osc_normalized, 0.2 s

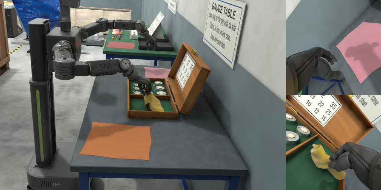R 538 -387 94, 20 -1 -98, 98 -1 20, 0, tips 10 30 104, 19 40 105, 6 44 106, -9 36 47, -18 35 43. L 625 383 143, 0 0 -100, -100 5 0, 28, tips 13 -19 104, 20 -60 105, 5 -60 105, -8 -34 56, -18 -33 50. Base. Camera 396 -1859 703, 8 92 -39, 100 -6 7

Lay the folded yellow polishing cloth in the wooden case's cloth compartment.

[-0.082, -0.001, -0.096, 0.000, -0.041, 0.012, 1.00, 0.000, 0.000, 0.000, 0.000, 0.000, 0.000, 0.000, 0.000, 0.000, 0.000, 0.000, 0.000, 0.000, 0.000, 0.000, 0.000, 0.000, 0.000, 0.000, 0.000, 0.000, 0.30, 0.000, 0.000, 0.000, 0.000, 0.000, 0.000, 0.000, 0.000, 0.000, 0.000, 0.000, 0.000, 0.000, 0.000, 0.000, 0.000, 0.000, 0.000]
